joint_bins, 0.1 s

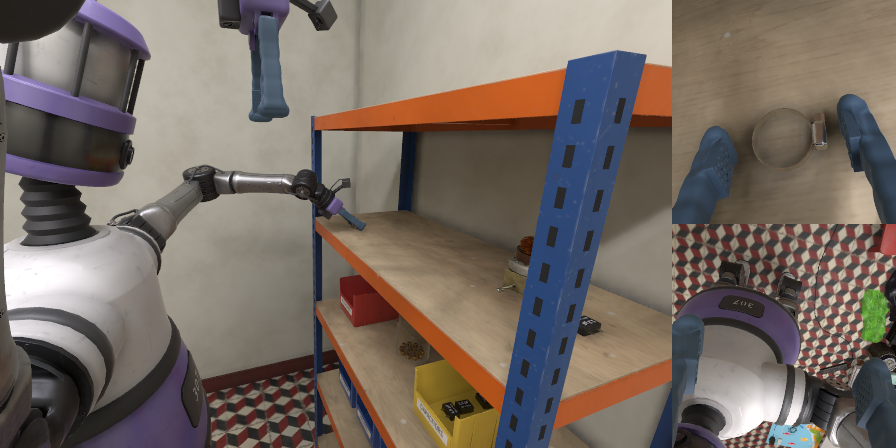R joints 164 14 -110 70 -22 115 -121, 298 -80 317, 0 0 -100, 0 -100 0, 100. L joints 126 66 -121 99 -108 46 -138, 633 417 20, 79 0 -62, 0 -100 0, 70. Torso joints 274. Camera 244 -479 286, 33 91 -27, 94 -34 1

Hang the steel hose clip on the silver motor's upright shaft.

128 128 128 128 128 128 128 255 127 128 128 127 128 127 128 178 128
